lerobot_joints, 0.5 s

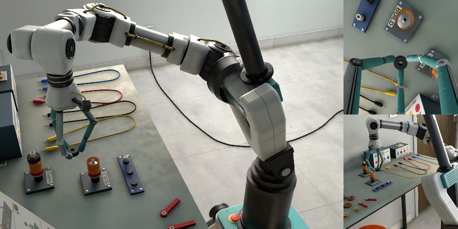R joints 134 22 -88 79 -72 103 -122, 627 -7 58, 0 0 -100, 100 3 0, 27, tips 0 -20 200, 17 10 200, -17 10 200. Torso joints 95. Camera 668 879 766, -27 -77 -57, -94 33 0
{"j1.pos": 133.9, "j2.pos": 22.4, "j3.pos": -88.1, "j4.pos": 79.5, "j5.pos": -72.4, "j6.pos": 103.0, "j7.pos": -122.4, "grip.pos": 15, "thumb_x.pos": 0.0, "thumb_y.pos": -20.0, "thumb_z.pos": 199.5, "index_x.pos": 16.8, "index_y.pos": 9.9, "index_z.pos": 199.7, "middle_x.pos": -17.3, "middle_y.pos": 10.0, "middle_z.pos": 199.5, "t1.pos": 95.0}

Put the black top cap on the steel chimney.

{"j1.pos": 136.6, "j2.pos": 14.2, "j3.pos": -83.5, "j4.pos": 75.2, "j5.pos": -70.2, "j6.pos": 107.0, "j7.pos": -157.0, "grip.pos": 7, "thumb_x.pos": 0.0, "thumb_y.pos": -16.6, "thumb_z.pos": 198.8, "index_x.pos": 11.5, "index_y.pos": 7.0, "index_z.pos": 198.1, "middle_x.pos": -11.7, "middle_y.pos": 7.1, "middle_z.pos": 198.0, "t1.pos": 94.5}
